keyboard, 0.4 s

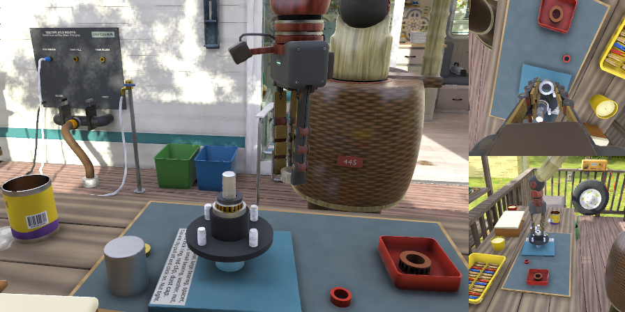R 86 202 524, 1 100 0, 20 -1 -98, 31. Camera 400, 0 34 94, 100 1 0

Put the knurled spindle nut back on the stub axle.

> a56 r31 w2 q16 x9
